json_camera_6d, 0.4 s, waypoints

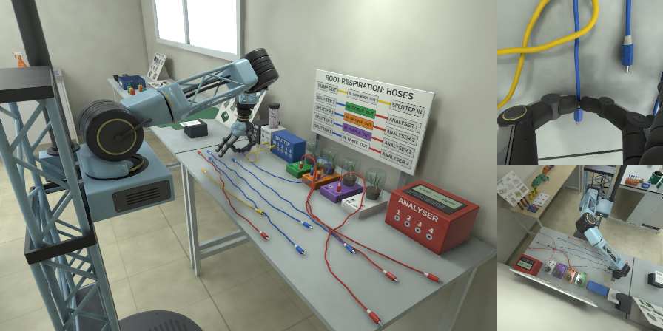R -41 -73 1636, -8 87 49, -94 10 -34, 1, tips 0 -15 158, 30 117 163, 0 9 160, -30 116 164. Base. Camera 659, 0 -90 -43
{"arm": {"position": [-0.041, -0.073, 1.636], "rotation": [0.343, 0.482, -0.806, -0.936, 0.102, -0.337], "gripper": 0.001, "thumb": [0.000, -0.015, 0.158], "index": [0.030, 0.117, 0.163], "middle": [0.000, 0.009, 0.160], "ring": [-0.030, 0.116, 0.164]}, "base": [0.000, 0.000, 0.000]}

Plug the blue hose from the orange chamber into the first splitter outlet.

{"arm": {"position": [-0.041, -0.087, 1.629], "rotation": [0.343, 0.482, -0.806, -0.936, 0.102, -0.337], "gripper": 0.001, "thumb": [0.000, -0.012, 0.156], "index": [0.030, 0.116, 0.163], "middle": [0.000, 0.004, 0.157], "ring": [-0.030, 0.116, 0.164]}, "base": [0.000, 0.000, -0.001]}
